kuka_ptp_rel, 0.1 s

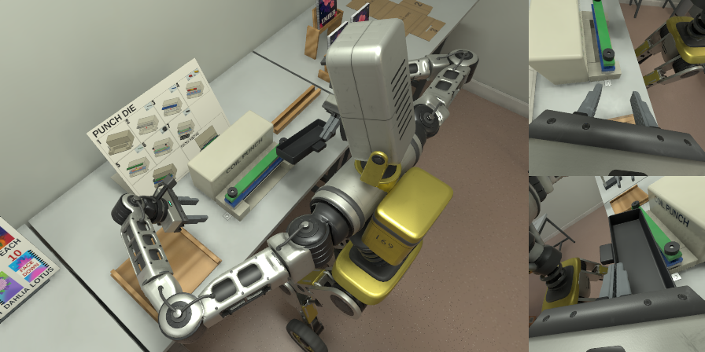R joints 116 90 -123 139 -42 49 -53, 258 -135 1001, -6 86 -50, 97 -6 -22, 2. L joints 70 77 -70 95 -47 90 -89, 368 292 973, -22 -70 -68, -95 30 0, 51. Torso joints 382. Base. Camera -95 520 1863, 38 -41 -83, -74 -68 0

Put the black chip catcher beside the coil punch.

R: PTP_REL {A1 -3.58, A2 -4.93, A3 -1.15, A4 0.02, A5 -0.27, A6 -5.92, A7 -3.90}
R: GRIP(0.1)
